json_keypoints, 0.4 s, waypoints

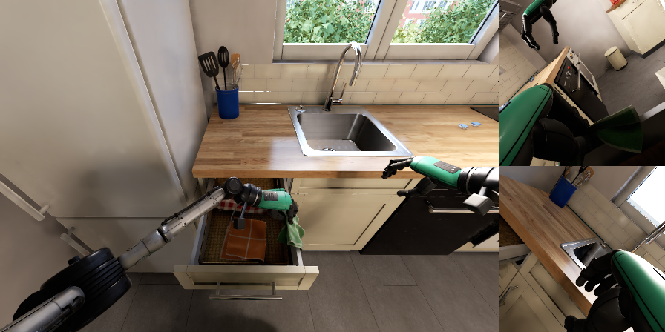R 467 -407 264, 34 16 -93, 84 39 38, 42, tips 15 18 124, 21 75 126, 4 75 125, -13 75 122, -28 78 109. L 441 -126 126, 0 -44 -90, 0 90 -44, 0, tips 16 -36 126, 21 -50 126, 3 -50 126, -12 -47 122, -28 -49 110. Base. Head 0 39. Camera 103 0 648, 75 0 -66, 0 -100 0
{"right": {"points": [426.1, -426.5, 374.6, 441.4, -418.9, 251.9, 493.1, -394.8, 275.3], "thumb": [14.7, 18.4, 124.3], "index": [21.0, 74.8, 125.6], "middle": [3.9, 75.5, 125.2], "ring": [-12.7, 75.4, 121.6], "little": [-27.6, 77.7, 109.2]}, "left": {"points": [441.2, -72.8, 233.7, 440.6, -116.7, 121.5, 440.7, -134.7, 130.3], "thumb": [15.5, -35.9, 125.8], "index": [21.4, -50.5, 125.6], "middle": [3.2, -50.0, 126.0], "ring": [-12.1, -47.2, 121.7], "little": [-27.6, -49.4, 109.5]}, "base": [0.0, 0.0, 0.000], "head": [0.001, 0.680]}

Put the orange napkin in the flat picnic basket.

{"right": {"points": [426.0, -426.4, 374.6, 441.2, -418.8, 251.9, 493.0, -394.7, 275.3], "thumb": [14.8, 18.4, 124.3], "middle": [3.6, 75.9, 125.1], "little": [-27.7, 78.1, 109.2]}, "left": {"points": [440.6, 69.3, 171.8, 440.1, 10.6, 66.7, 440.2, -6.0, 77.8], "thumb": [18.1, -64.9, 113.8], "index": [19.4, -35.4, 119.0], "middle": [4.4, -42.4, 122.0], "ring": [-12.1, -47.6, 121.7], "little": [-27.7, -49.4, 109.5]}, "base": [0.0, 0.1, 0.000], "head": [0.003, 0.681]}
